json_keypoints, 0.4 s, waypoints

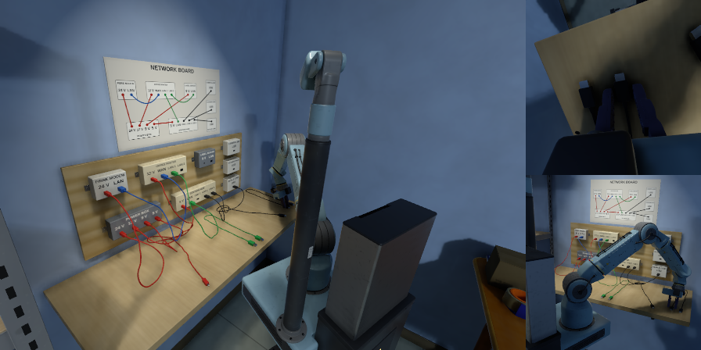R 506 -262 867, -40 -13 -91, -31 95 0, 25. Base. Camera -395 556 1496, 76 -54 -36, -56 -83 6
{"arm": {"points": [554.9, -247.0, 975.9, 513.3, -283.5, 867.1, 499.6, -240.9, 867.2]}, "base": [0.0, 0.0, 0.000]}

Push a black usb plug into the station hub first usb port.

{"arm": {"points": [555.0, -247.2, 976.1, 509.8, -271.8, 867.2, 503.7, -252.8, 867.3]}, "base": [-0.1, 0.4, 0.000]}
